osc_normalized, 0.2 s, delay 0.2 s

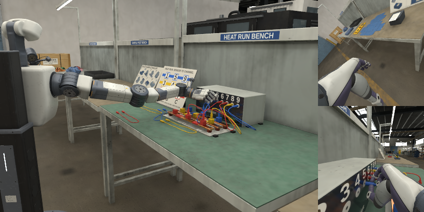R 287 -995 930, 0 -78 -62, -78 -39 49, 0, tips 16 37 106, 18 58 109, 7 45 63, -10 43 56, -22 41 51. L 581 129 1004, 0 0 -100, -100 0 0, 96, tips 15 12 123, 21 -106 124, 4 -106 125, -13 -107 122, -28 -104 102. Base. Camera -1149 -610 1252, 97 -3 -23, -3 -100 0

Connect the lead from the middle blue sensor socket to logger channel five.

[0.004, -0.011, 0.002, -0.039, 0.071, 0.002, 1.00, 0.000, 0.000, 0.000, 0.000, 0.000, 0.000, 0.000, 0.000, 0.000, 0.000, 0.000, 0.000, 0.000, 0.000, 0.000, 0.000, 0.000, 0.000, 0.000, 0.000, 0.000, -1.00, 0.000, 0.000, 0.000, 0.000, 0.000, 0.000, 0.000, 0.000, 0.000, 0.000, 0.000, 0.000, 0.000, 0.000, 0.000, 0.000, 0.000, 0.000]
